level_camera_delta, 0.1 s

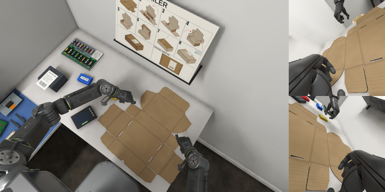R 186 1046 137, -4 99 12, -34 -12 93, 28, tips 13 10 94, 13 64 91, 5 37 62, -8 34 56, -18 33 50. L -94 1046 370, 12 99 -2, -98 12 17, 24, tips 13 -13 91, 14 -63 91, 5 -37 62, -8 -34 55, -18 -33 50. Base. Camera 1112, 0 93 37, 100 0 0

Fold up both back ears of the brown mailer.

R500506501500500500499t500501497i500501500m500500500r500499500l500500500 L501506501500500500501t500499500i500498500m501500500r499500500l501500500 B500500500
